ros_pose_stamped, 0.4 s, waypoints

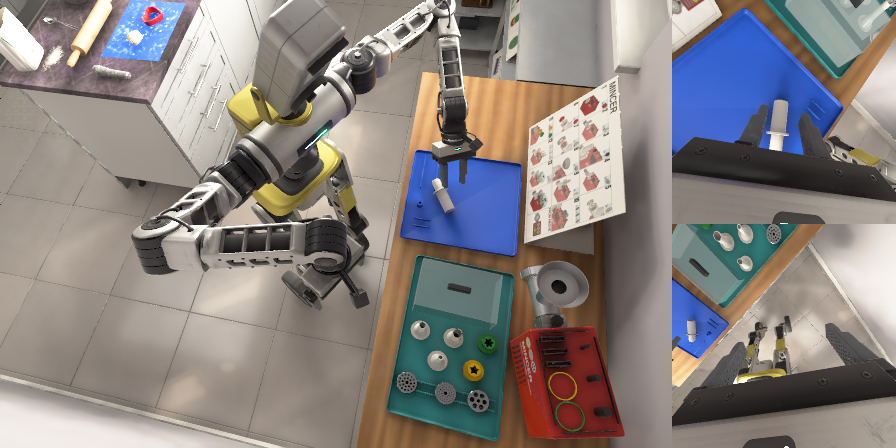R 404 -230 1259, 0 0 -100, 0 -100 0, 110. L 370 260 973, 43 -37 -83, -50 -86 13, 44. Base. Camera 627 -367 2076, -35 25 -90, 73 68 -9
right_pose: {position: {x: 0.4043, y: -0.2298, z: 1.2595}, orientation: {x: -1.000, y: 0.000, z: 0.000, w: 0.001}}
right_gripper: {position: 0.1100}
left_pose: {position: {x: 0.3699, y: 0.2601, z: 0.9728}, orientation: {x: 0.927, y: -0.233, z: 0.263, w: 0.134}}
left_gripper: {position: 0.0436}
base: {forward: 0.0000, left: 0.0000, turn_left: 0.000}

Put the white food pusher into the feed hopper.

right_pose: {position: {x: 0.4045, y: -0.2298, z: 1.2596}, orientation: {x: -1.000, y: 0.000, z: 0.000, w: 0.000}}
left_pose: {position: {x: 0.3094, y: 0.2741, z: 0.9302}, orientation: {x: 0.939, y: -0.193, z: 0.247, w: 0.141}}
